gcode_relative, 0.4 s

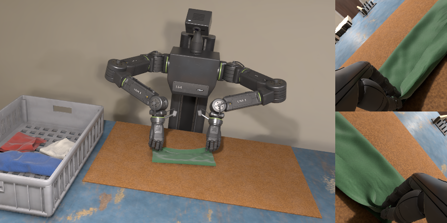R 548 -99 23, -23 -5 -97, 95 21 -24, 0, tips 13 32 106, 18 43 106, 3 41 106, -11 38 103, -24 40 92. L 500 124 25, -9 0 -100, -100 2 9, 0, tips 13 -30 106, 19 -40 105, 3 -40 105, -11 -38 102, -23 -39 92. Base. Camera 1864 26 807, -91 -7 -41, -12 99 10

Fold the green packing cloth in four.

T1 G91 G1 X-0.4 Y0.2 Z1.3
T2 G91 G1 X-0.6 Y0.4 Z1.3
